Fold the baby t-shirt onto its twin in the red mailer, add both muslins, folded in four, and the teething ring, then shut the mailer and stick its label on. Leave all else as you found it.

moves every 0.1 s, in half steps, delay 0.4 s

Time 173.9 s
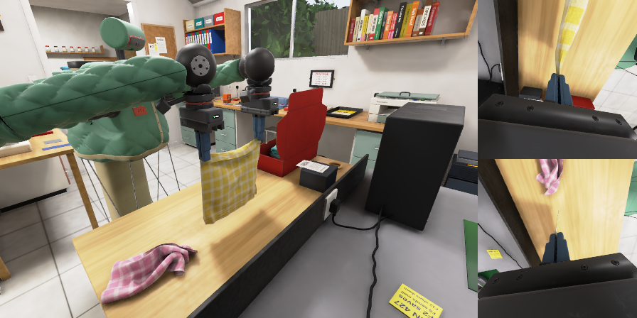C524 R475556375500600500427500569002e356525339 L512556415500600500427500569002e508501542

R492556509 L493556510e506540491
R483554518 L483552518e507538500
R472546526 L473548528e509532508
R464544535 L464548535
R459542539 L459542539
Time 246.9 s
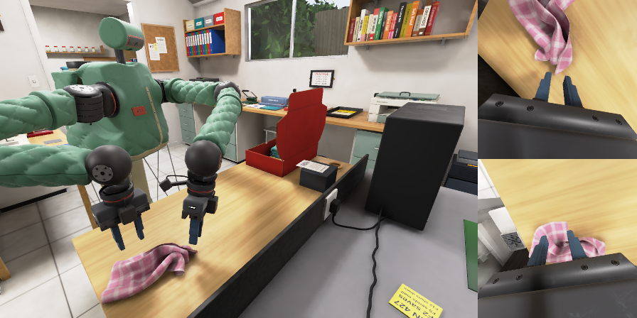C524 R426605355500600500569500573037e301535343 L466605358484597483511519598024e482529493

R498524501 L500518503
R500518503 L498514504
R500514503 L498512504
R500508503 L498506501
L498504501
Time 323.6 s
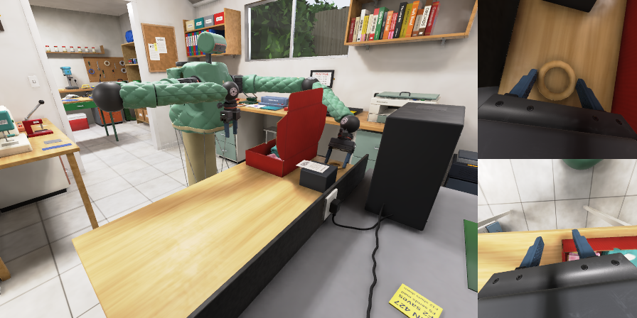C524 R485583517500600500555500583056e369525468 L611616492462584461428500569077e613533635

L521466527
L530462535498500501500
L538458546498500501500
L544456554498500501500e512498536
L546458560497500502500e512492539
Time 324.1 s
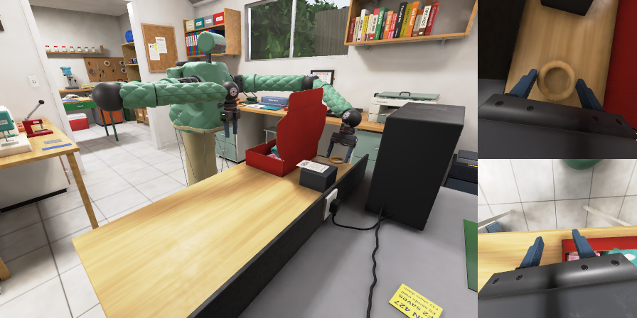C524 R485583517500600500555500583056e369524468 L614610495462584460428500569077e614529638

L546462560
L547464565
L539466564e510502540
L533470570e510496546
L526472581e510490553
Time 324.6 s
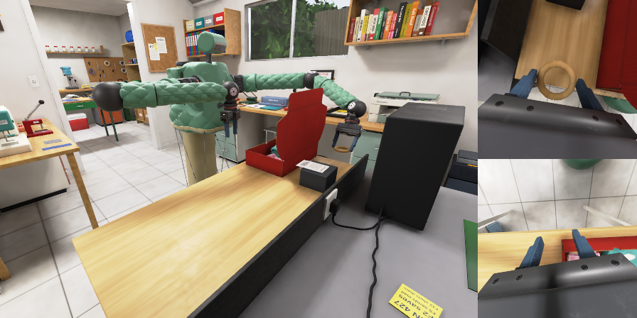C524 R485583517500600500555500583056e369525468 L624600508461582459427500569077e618525650

L520474593502500499500e509492568
L509472597e507488575
L499476597
L484478588503502500500
L471480577503502498500e499488561
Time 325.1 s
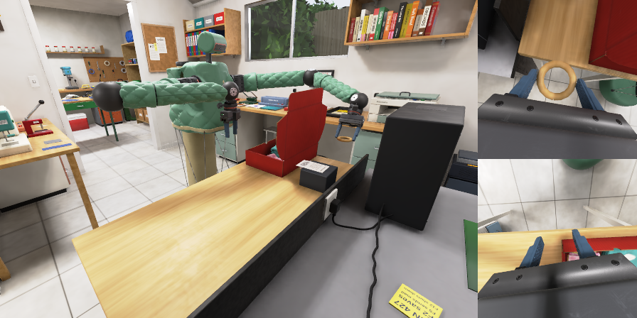C524 R485583517500600500555500583056e369525468 L634592526461582459427500569077e622521667

L452486562e498488550
L436486554e496488548
L421488548501500502500e496492541
L413486544e496496541
L412490537e496496528
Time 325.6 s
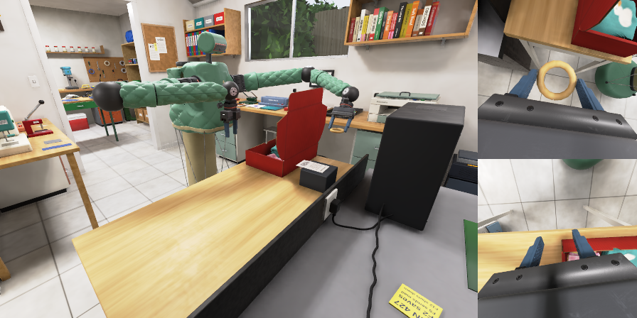C524 R485583517500600500555500583056e368525468 L631587548463584460428501569077e623517690

L418492525e498496514
L429496506e501498494
L437496487e502492473
L438496472
L432496461
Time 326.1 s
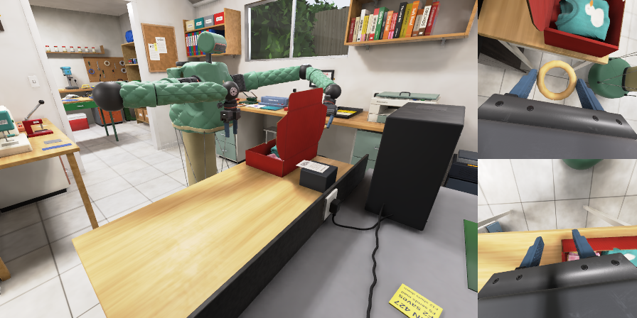C524 R485583517500600500555500583056e369525468 L610585559463584460428500569077e621513705

L424496450e505490431
L422496444e502482420
L420496438e500484412
L420498435e498488408
L425498434e495492405
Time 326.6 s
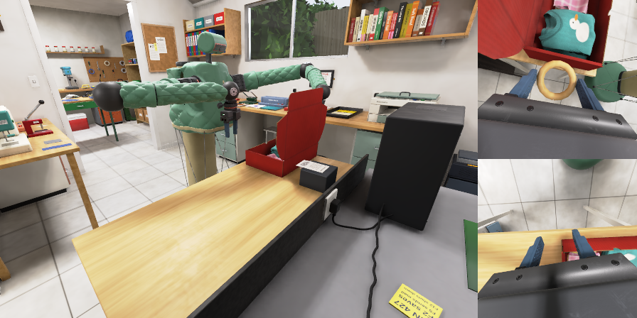C524 R485583517500600500555500583056e369525468 L592585553462584461428500569077e621510700

L430498435e492494408
L433498435e488492406
L436498436
L436498436
L433502433499500498500e479496403
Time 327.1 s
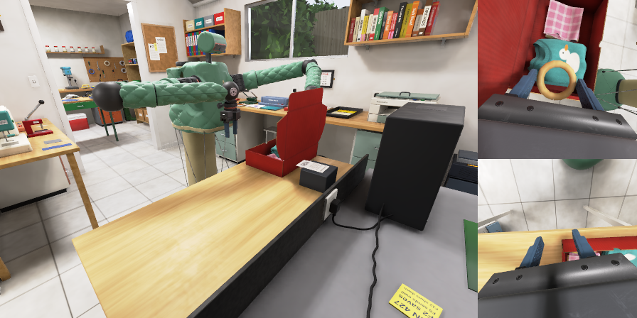C524 R485583517500600500555500583056e369525468 L572585536462584461428500569077e621504679

L436506436e473496399
L438506439502500499500e473500405
L443508445e474508414
L451510452
L464514462499500498500
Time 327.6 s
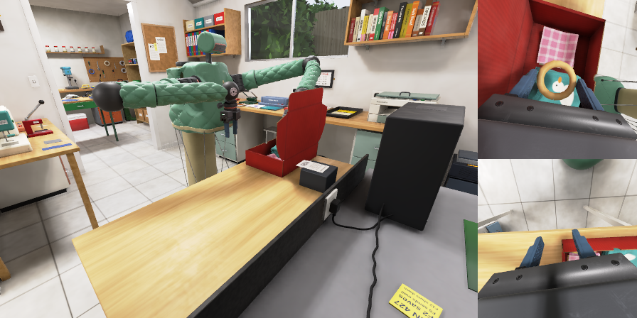C524 R485583517500600500555500583056e369525468 L555586518463584461428500569077e616501656

L469520469
L475528477500500497500e481516449
L478536481e482522451
L485534487e487526460
L492526493500498500500
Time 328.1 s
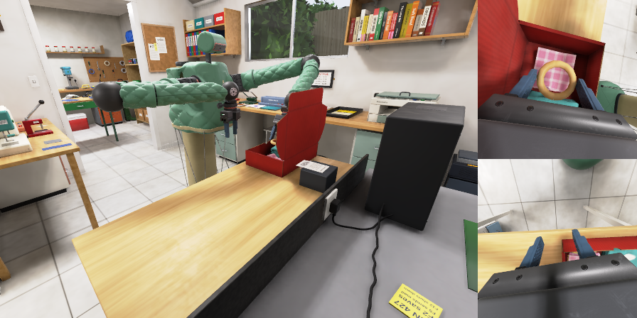C524 R485583517500600500555500583056e369524468 L542590505463585462428500569077e610500637

L497514500
hold
hold
hold
L498504501
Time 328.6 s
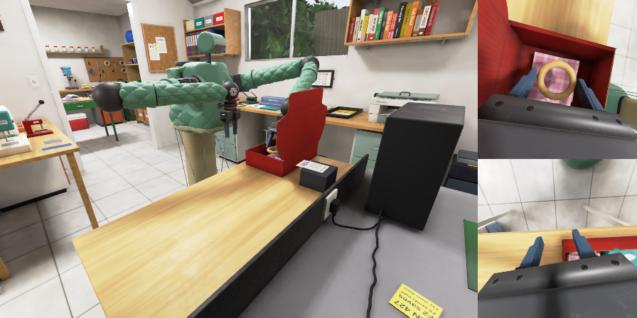C524 R485583517500600500555500583056e369525468 L538598500464586463428500569077e606502628

L498514501
L498522501
L498526501
L498526501
L497526502e497526482
L498522504
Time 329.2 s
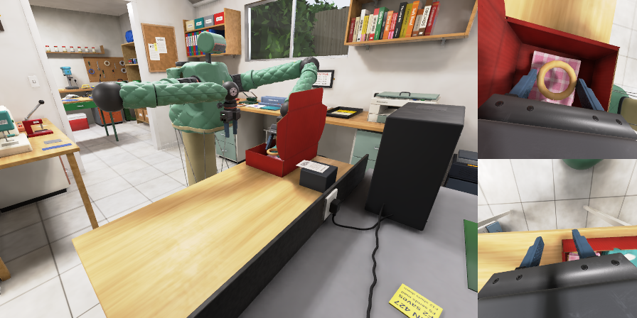C524 R485583517500600500555500583056e369525468 L537601500464586463428500569077e606504627

L500518503
L500514503
L500512503
L500508503
L500504503
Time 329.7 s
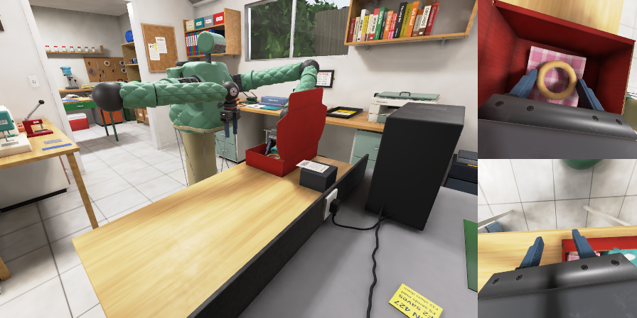C524 R485583517500600500555500583056e369524468 L537608500464586462428500569077e606507625

hold
hold
hold
L501496502500500500511
hold
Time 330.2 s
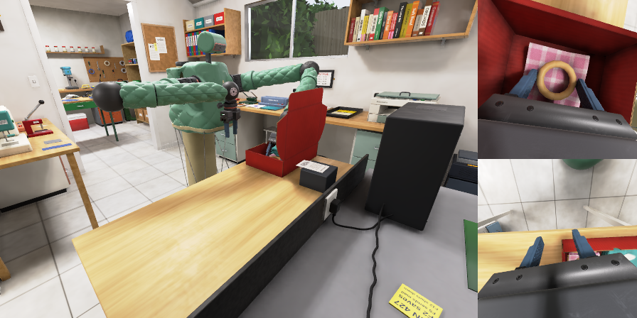C524 R485583517500600500555500583056e369524468 L537611500464586462428500569077e606509625

hold
hold
hold
hold
hold
L499492506
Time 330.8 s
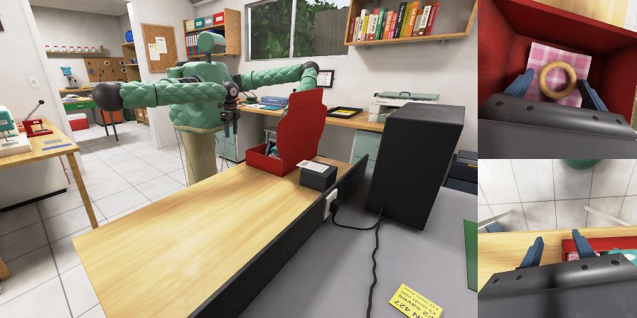C524 R485583517500600500555500583056e369524468 L537611500464586463428500569088e606510625

L500484510
L504470515502500499500e501492504
L506456518e500484507
L507440520e503478518
L507432520
L508434517502500499500
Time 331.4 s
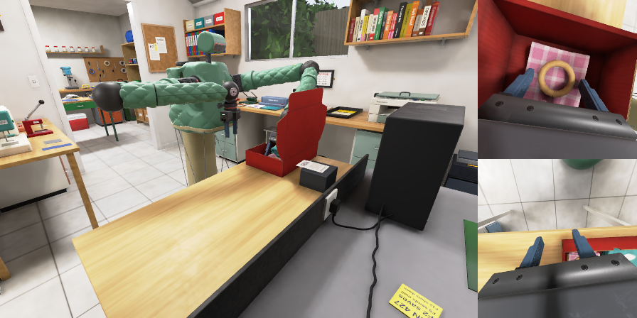C524 R485583517500600500555500583056e369524468 L538609501464586463427500569088e607509625

L505446514
L503466508
hold
hold
hold
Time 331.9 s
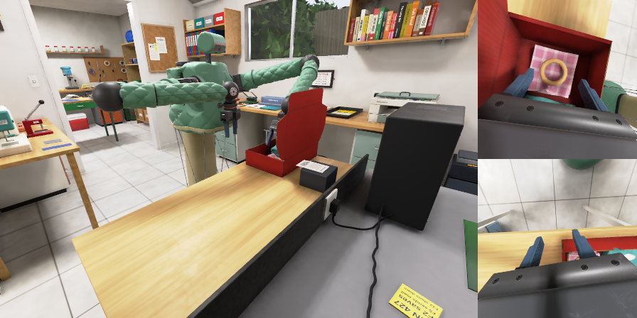C524 R485583517500600500555500583056e369525468 L539595505465587464428500569088e608500632

L510482513500500497460e501500502
L522466526502500496460e505486519
L535448539502500496460e508480534
L543438550505500496460e512478549
L549432554506500495476e513478553
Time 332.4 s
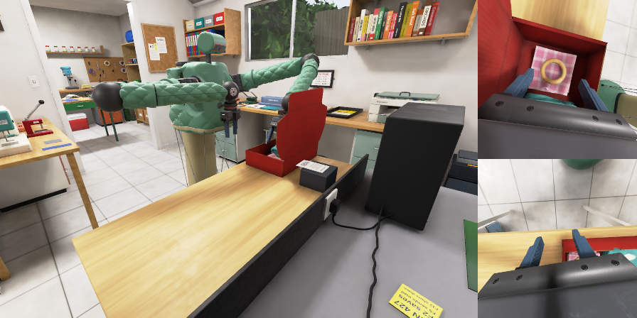C524 R485583517500600500555500583056e369525468 L540592506465587464428500569088e608499633

L551432554506500495500e511478554
L550434552506502495500e509480551
L550438552506500495500e506480551
L552438551505500494500e506482551
L553440553505500494500e505484549
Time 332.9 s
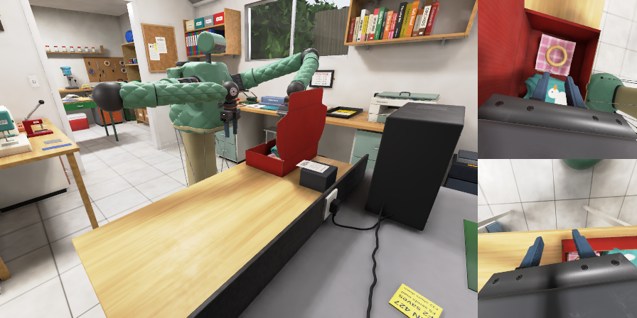C524 R485583517500600500555500583056e369525468 L550578516469589467427500569024e610491646

L554440554508500494500e504484548
L557442555508500494500e502486546
L565438556508500494500e502486549
L573438555507500492500e500488550
L574440551507500492500e500490543
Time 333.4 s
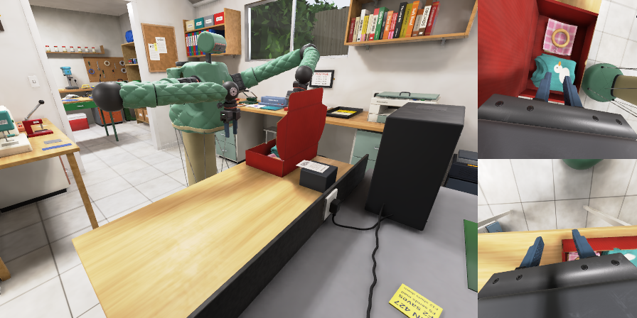C524 R485583517500600500555500583056e369525468 L564562529474592472428500569024e612483662

L574444547508500494500e498490534
L565456536508500494500e498492517
L559468525507500492500e498496504
L549480511505500494500e499500488
L543490497505500496500e500504477
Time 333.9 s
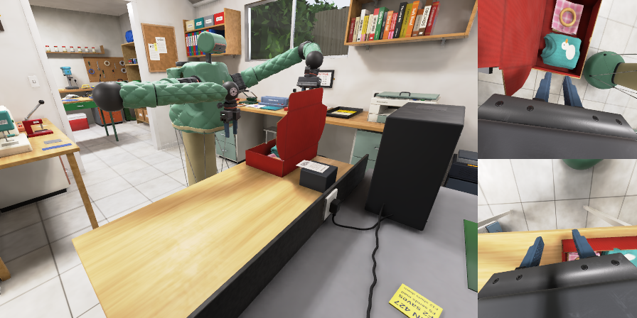C524 R485583517500600500555500583056e369525468 L582547543479595478428500569024e612478678

L541498488503500498500e503508468
L544500482503500498500e504510462
L547500476502500496500e502510456
L548500471e501514452
L538500474500500497500e502514453
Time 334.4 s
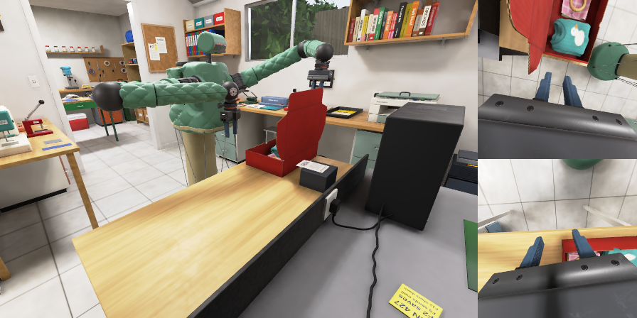C524 R485583517500600500555500583056e369525468 L597541545483597483428500569024e611475682

L529500478e501512459
L513498490
L504498499
L501496504500500500500
hold
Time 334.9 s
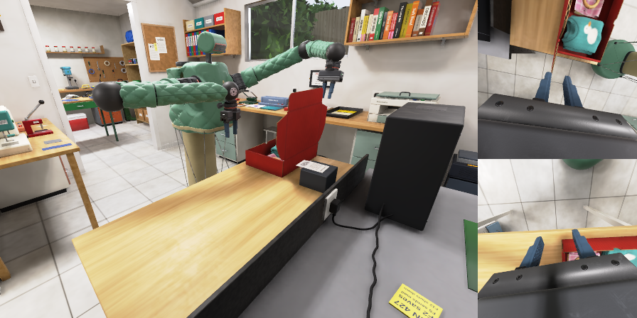C524 R485583517500600500555500583056e369525468 L608542538485598485428500569024e611477674

hold
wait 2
R500498507503500500500
R501498514507500500500
R503496520510498497500
R502496526513498497500e504498499
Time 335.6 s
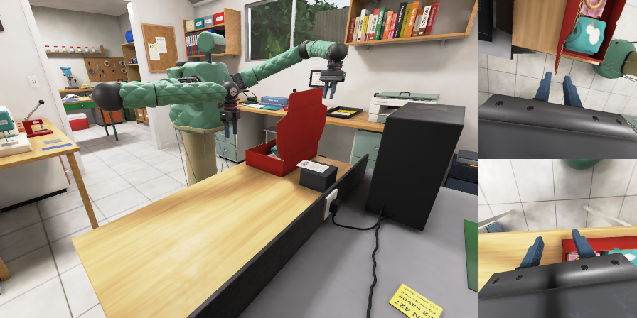C524 R485583517500600500555500583056e369525468 L609542537486598485428500569024e611477673

R503496530516498498500e503496498
R505494536520498497500e500498497
R506492541524500495500e503502500
R507490545528500494500e497506500
R508484550531500491500e500502503
